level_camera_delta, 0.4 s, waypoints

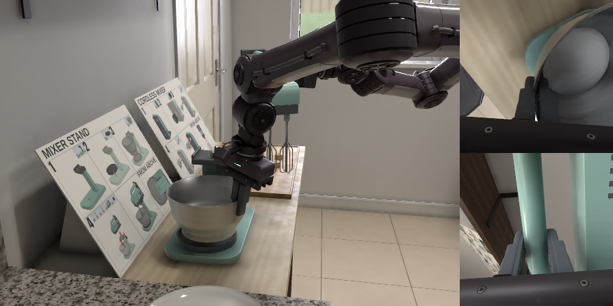R 87 128 1103, -98 -11 -19, -11 99 -3, 23. L 16 403 881, -14 98 11, -74 -18 65, 3. Base. Camera 530, 0 31 95, 100 0 0

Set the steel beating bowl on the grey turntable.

R501497498500500500477 L498498501500500501498 B500500500
